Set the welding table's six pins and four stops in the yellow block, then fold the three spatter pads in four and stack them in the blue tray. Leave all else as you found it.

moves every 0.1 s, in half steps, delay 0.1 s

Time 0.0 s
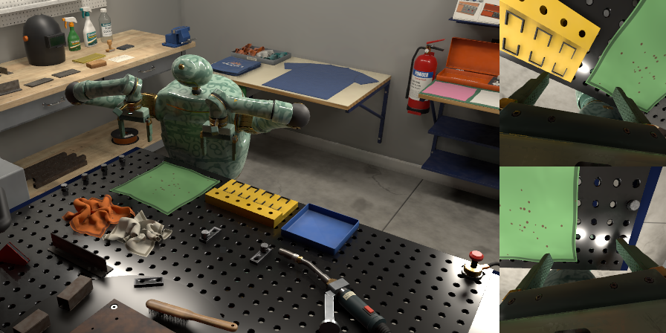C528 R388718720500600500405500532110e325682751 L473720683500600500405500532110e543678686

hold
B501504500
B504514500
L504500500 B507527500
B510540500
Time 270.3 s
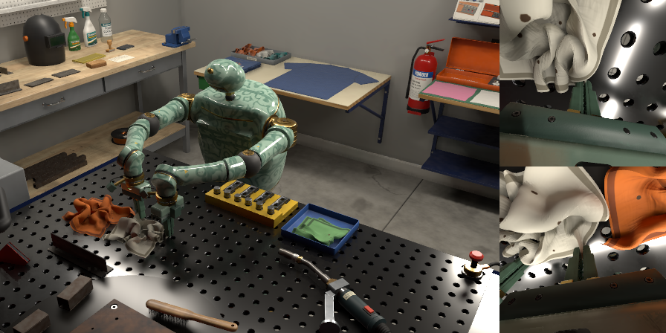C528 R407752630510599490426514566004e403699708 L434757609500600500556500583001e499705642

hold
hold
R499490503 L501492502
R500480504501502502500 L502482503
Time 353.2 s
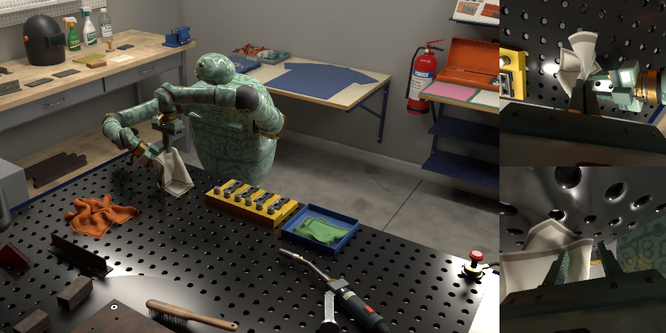C528 R423746704577564502498500600050e353724770 L424718688496600494417500556002e497659677

R503498501
hold
hold
hold
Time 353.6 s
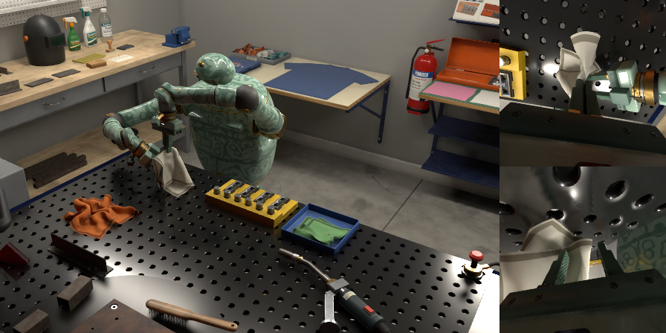C528 R423746704577564501498500600050e353724770 L424718688496600494417500556002e497659677

hold
hold
R503502501
R505506501500500500486
R505504501
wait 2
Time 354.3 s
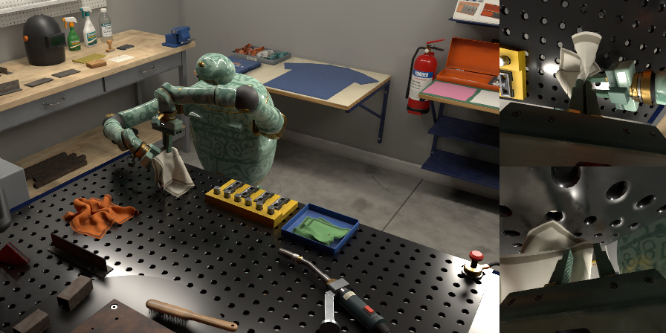C528 R424747705577564502498500600036e353725769 L424718688496600494417500556002e497659677

R501498502500500500486
hold
hold
hold
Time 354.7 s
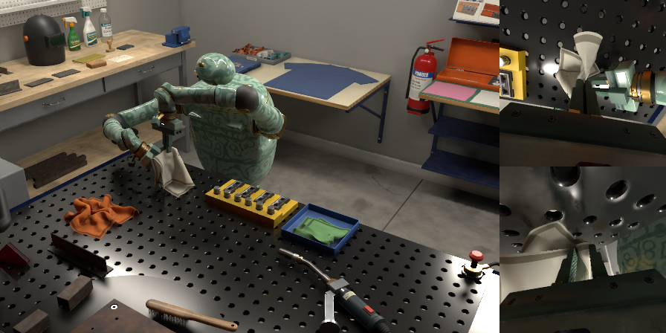C528 R424747705577564502498500600022e353724769 L424718688496600494417500556002e497659677

hold
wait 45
R502500499498500501490
R502500499498500501490
R501498502500500500490
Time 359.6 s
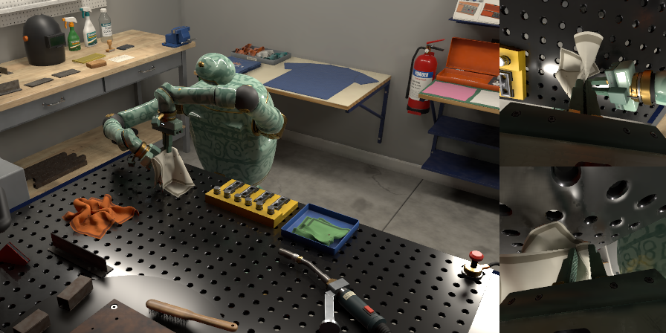C528 R424747704577564501498500600013e353724769 L424718688496600494417500556002e497659677

R501498502500500500494
R501498502500500500494
hold
hold
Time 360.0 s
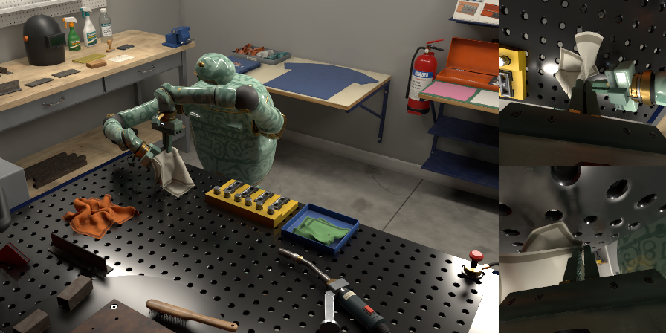C528 R424747704577564501498500600007e353724769 L424718688496600494417500556002e497659677

R500500500
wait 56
R498496504501502502500 L498502501
R494494506502504503500 L497506502501500502500
R489490509500508504500 L493510504504500502500
R486486511499510505500 L491512505504500502500
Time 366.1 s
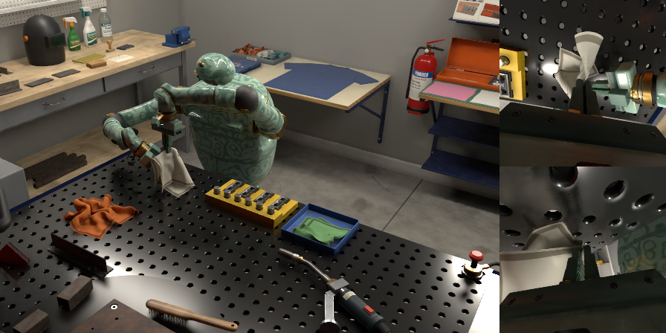C528 R423746705576565501500499600007e353724770 L423719688496600494417499556002e497660676

R481484511500512507500 L490514506504500502500
R479484512502512508500 L488516507505500504500
R480482514502512508500 L488518507506500506500
R480482514501512506500 L490518506505500504500
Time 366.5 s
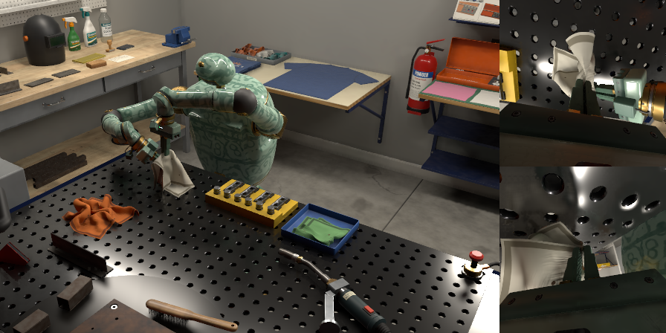C528 R420744707572569494508500600007e350721775 L421722689494600498417496556002e495662675

R479482515501514506500 L490518506505500504500
R478482513502514508500 L488518507505500504500
R479482512502512508500 L488518507505500504500
R479482512501512506500 L488518507505500504500
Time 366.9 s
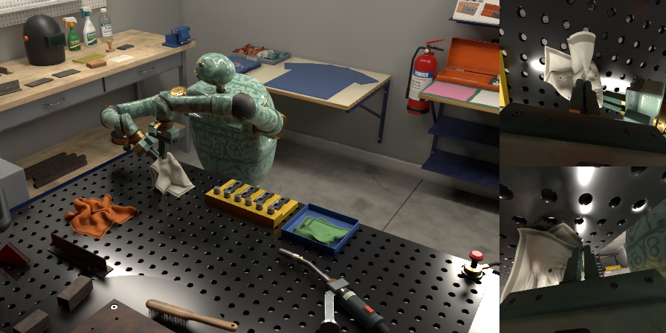C528 R415740710568573488519499598007e348718781 L418726690491600502417491556002e494665673

R479482512500512507500 L488516507503502505500
R479480512501514509500 L486516508503502505500
R481480511503514510500 L486516508505500504500
R481480511503512510500 L486516508
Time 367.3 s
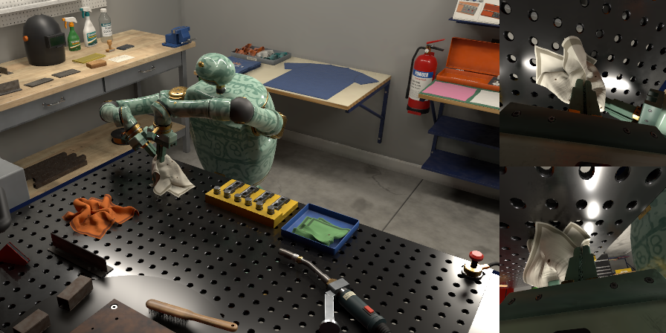C528 R410736712562576482528500596003e347715786 L416730691488599505418487556002e492669672

R479480512503512510500 L488516507505500504500
R478480511506512510500 L488516507503500505500
R480480510506512510500 L488516507503500505500
R480478510504514511500 L487516510505500504500
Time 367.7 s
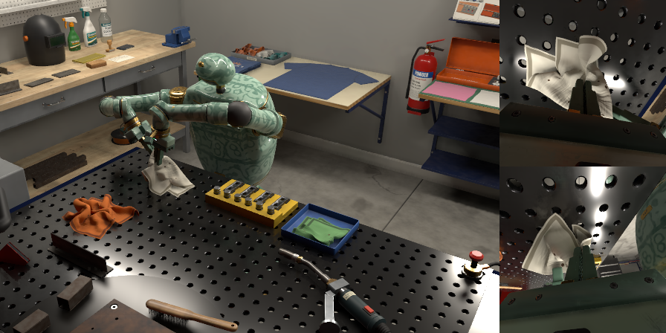C528 R406732715555581479537499593003e346710788 L413734693485599508418484555002e490672671

R478478511504514511500 L486514508
R479478512506512510500 L486516508502500503500
R480480510506512510500 L487516510503500505500
R480478510504512511500 L487516510505500504500
